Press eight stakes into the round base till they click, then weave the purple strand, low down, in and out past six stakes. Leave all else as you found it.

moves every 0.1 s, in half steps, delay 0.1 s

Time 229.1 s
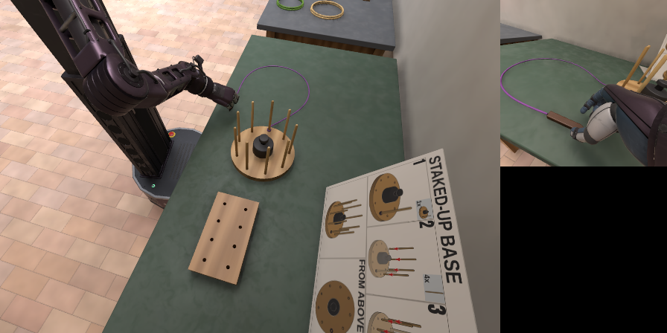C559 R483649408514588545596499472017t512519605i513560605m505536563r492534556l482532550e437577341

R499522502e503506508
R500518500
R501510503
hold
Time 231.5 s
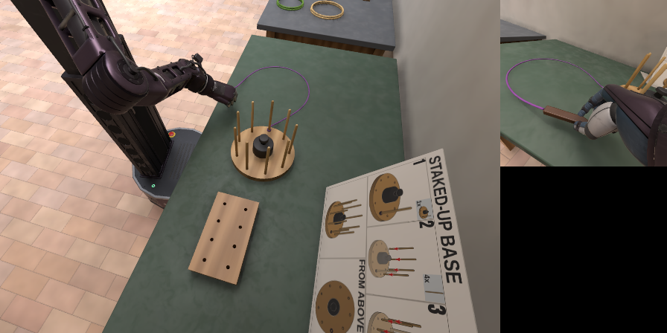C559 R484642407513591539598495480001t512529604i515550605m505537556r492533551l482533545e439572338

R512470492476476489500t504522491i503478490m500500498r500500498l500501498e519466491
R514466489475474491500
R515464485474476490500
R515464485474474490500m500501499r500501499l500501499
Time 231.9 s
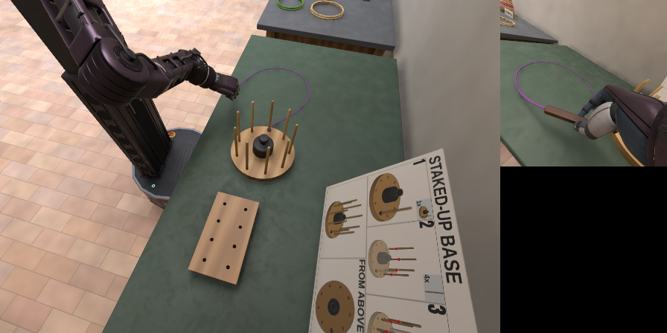C559 R487637405513595527599487496002t512529604i513550605m505537554r492533549l482534544e442566337

R517464486474474490500
R515464487474474490500
R517462486474474490500
R515464485474476490500t504522491r499501499l500501500
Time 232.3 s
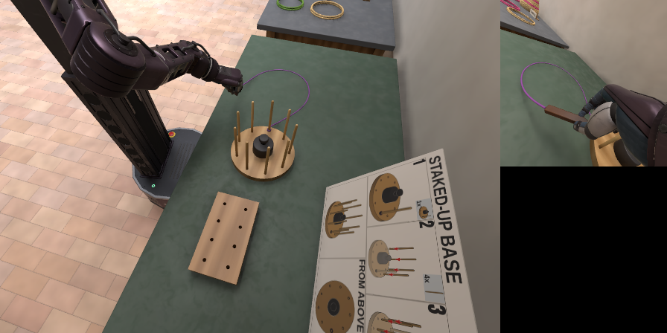C559 R491629401517598510596481520002t512529604i513550605m505538553r492534548l482534543e444557335

R515464485474476490500e508458492
R515464485474474490500e509456495
R515464485474474490500
R515466485474474490500
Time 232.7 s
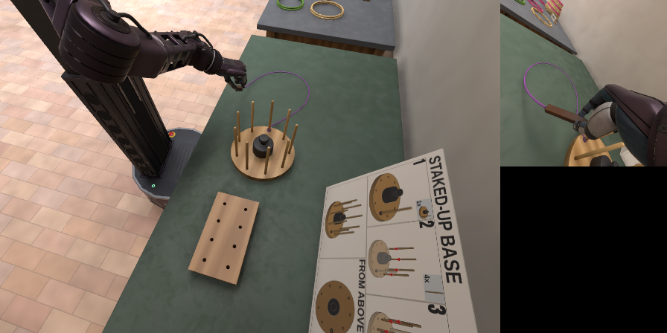C559 R494622397523597498590480537002t513529604i513550605m505538553r491535547l482535543e445551334

R515466485472474490500e491476490
R513468486474476490500e489482491
R510474487474476490500e491482491
R510478487474476490500e489486491
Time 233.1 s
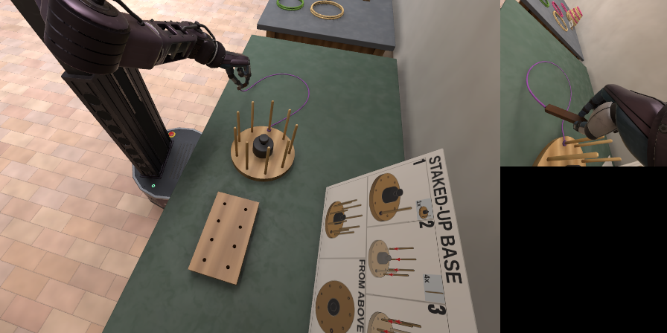C559 R497615393533593483579483558002t513529604i513550605m505538553r491535547l482535543e444544332

R513482475475476491500
R517482462477478492500
R519488452477478492500e469486482
R518496451479480493500
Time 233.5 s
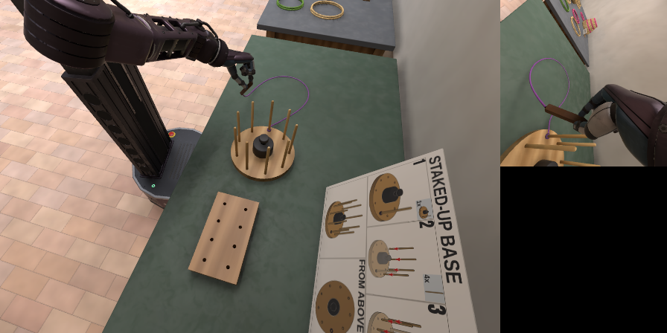C559 R500612387540588475569489571002t513529604i513550605m505538553r491535547l482535543e441541330

R513502462485484493500
R509502475489490495500
R505502489
hold
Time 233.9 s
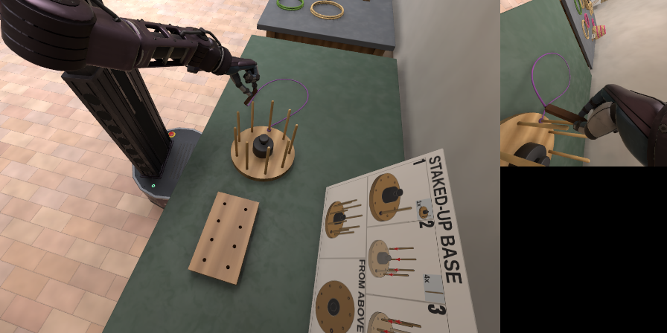C559 R503612379547583470561494579002t513529604i513550605m505538553r491535547l482535543e437540327

hold
hold
R485500493
R475500482
R475498472e452508481
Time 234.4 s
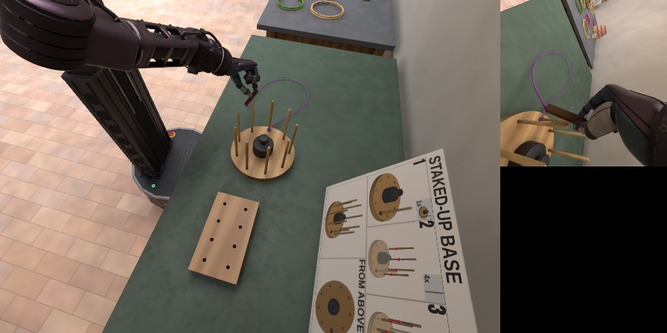C559 R503612378546583470561494579002t513529604i513550605m505538553r491535547l482535543e436540327

R486498463e453508483
R500500461
R513500460500502500500
R519498462
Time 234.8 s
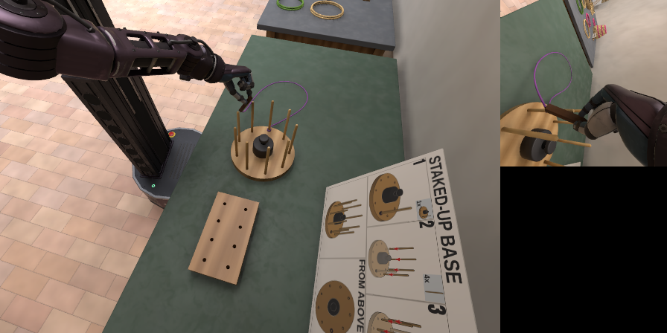C559 R500612370546583470562494579002t513529604i513550605m505538553r491535547l482535543e427541324

R519498462500504500500
R507498459500508500500
R495500458500510500500
R480498462498514499500
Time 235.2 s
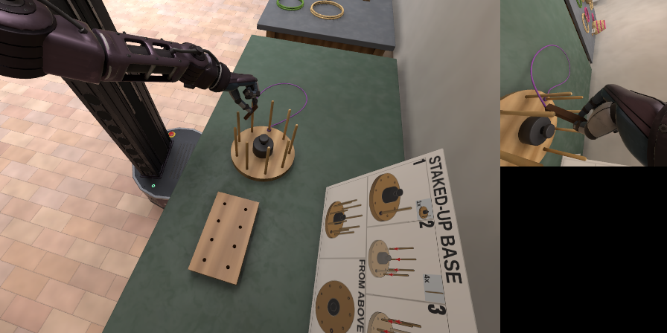C559 R503612363545584469564494577002t513529604i513550605m505538553r491535547l482535543e425540323

R470500469498516499500
R462498481500514500500
R458500490500508500500
R458500492500506500500
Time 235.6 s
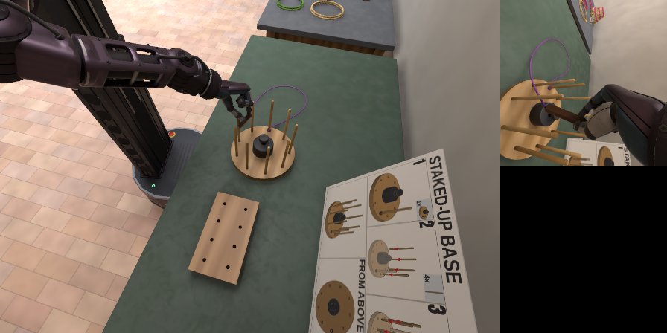C559 R497612356542583464571494570002t513529604i513550605m505538553r491535547l482535543e418540321

R457500488500506500500
R463500479500508500500
R471500472500510500500
R483500464500512500500
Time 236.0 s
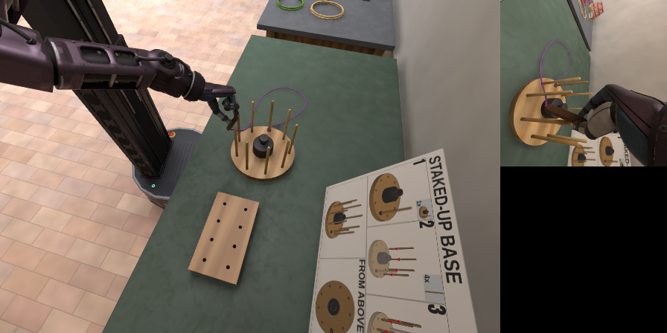C559 R488612352541583462575493566002t513529604i513550605m505538553r491535547l482535543e407540320

R495500458500512500500
R509500460500512500500
R522500466499512502500
R533498475500512500500
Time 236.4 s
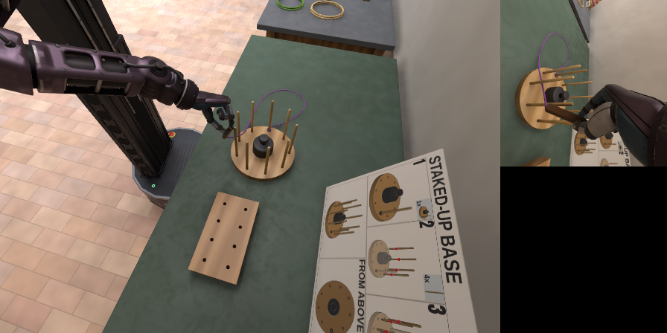C559 R487612344538583460579493560002t513529604i513550605m505538553r491535547l482535543e404540320

R540498485500510500500
R542498499500508500500
R543498511
R542498514498506499500
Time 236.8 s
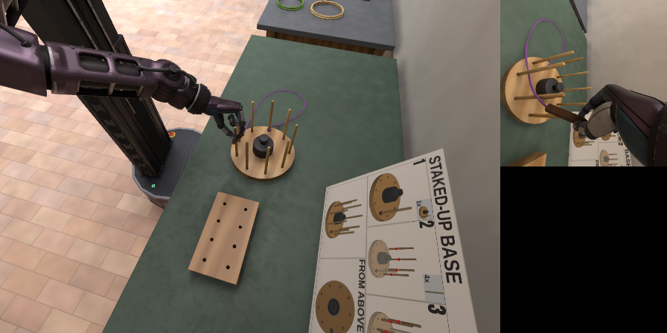C559 R496612341534584457584493554002t513529604i513550605m505538553r491535547l482535543e413541320

R542500510498508499500
R541498501500512500500
R538498488500516500500
R531498474500516500500
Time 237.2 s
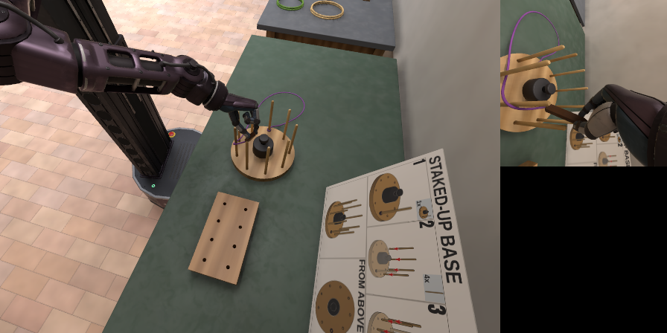C559 R503612342532583455586494550002t513529604i513550605m505538553r491535547l482535543e420541322

R522500466500514500500
R509498460
R501498459500504500500
R501498459498502499500
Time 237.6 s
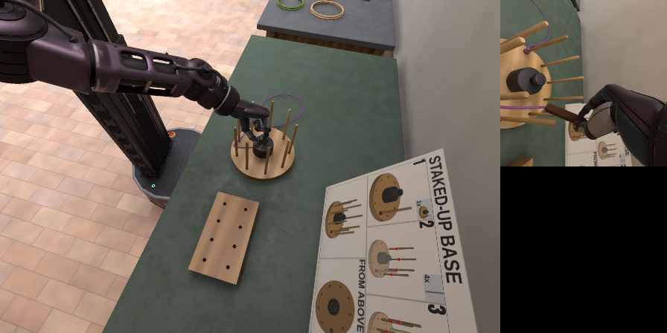C559 R508612334528584453591494542002t513529604i513550605m505538553r491535547l482535543e422541322

R507498459498504499500
R518498464500504500500
R528498471500504500500
R537498481500504500500
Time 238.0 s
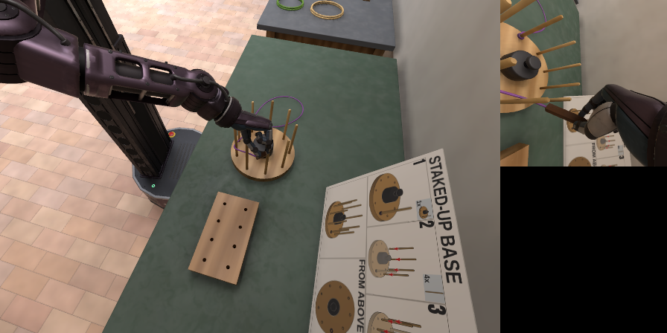C559 R510612326526584452592494539002t513529604i513550605m505538553r491535547l482535543e424541323

R542498495
R542498510500504500500
R536498523
R527498534e532498512
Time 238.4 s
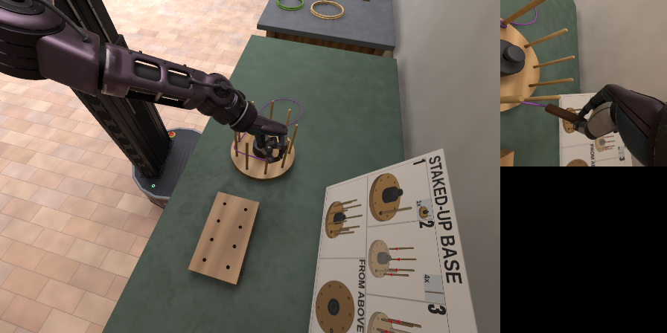C559 R518612325525584451593494537002t513529604i513550605m505538553r491535547l482535543e431541325

R518498539e528498510
R506498544
R497498547
R495498546
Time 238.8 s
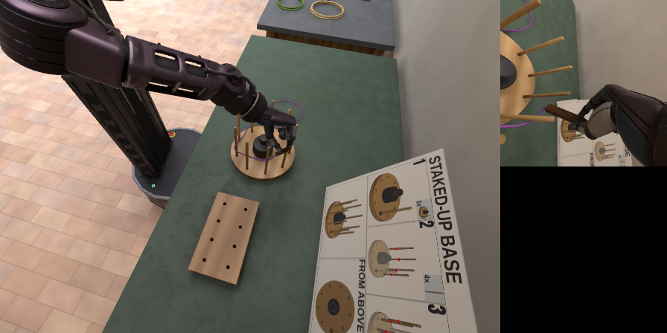C559 R521612333525584451593494537002t513529604i513550605m505538553r491535547l482535543e435541327

R499500546
R512498542500498500500
R525498537500494500500
R534498526500492500500
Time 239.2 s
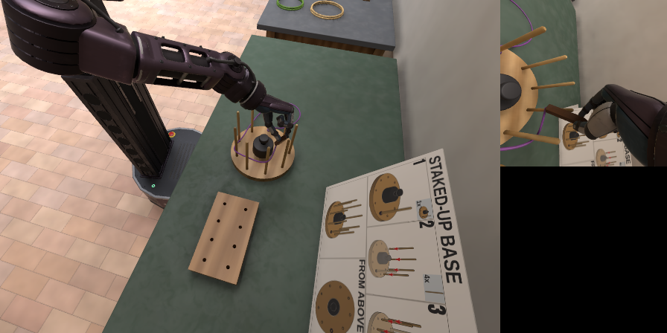C559 R523612341526584451592494538002t513529604i513550605m505538553r491535547l482535543e439542329

R539498515500494500500
R542498504500496500500
R543498497
R542498499499496497500
